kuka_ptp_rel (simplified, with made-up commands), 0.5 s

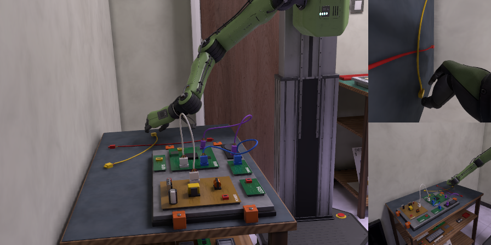R joints -21 53 68 -81 59, 120 -693 812, -75 -25 -61, 29 -96 3, 23, tips 16 20 125, 15 73 126, 7 44 74, -10 40 66. Torso joints 767. Base. Camera 1671 -613 1271, -96 3 -27, 4 100 -5

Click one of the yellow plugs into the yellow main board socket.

PTP_REL {A1 -0.23, A2 -0.86, A3 -3.05, A4 4.00, A5 0.89}
GRIP(22.7)
